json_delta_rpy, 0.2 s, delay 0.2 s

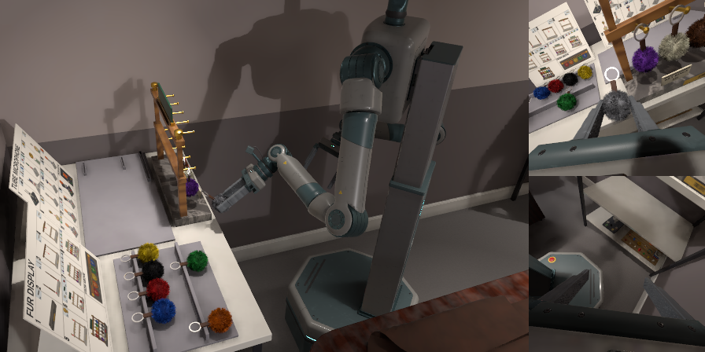R 260 -65 742, 24 54 -80, 96 -22 14, 128. L 428 446 870, 55 58 -60, 59 -78 -21, 55. Base. Camera -236 1556 1828, 35 -76 -54, -90 -44 5

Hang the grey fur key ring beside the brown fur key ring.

{"right": {"position": {"x": 0.1, "y": -0.3, "z": -0.1}}, "left": {"position": {"x": 37.8, "y": -42.0, "z": 4.1}, "rotation": {"roll": 4.4, "pitch": -8.5, "yaw": 0.5}, "grip": 0.35}}
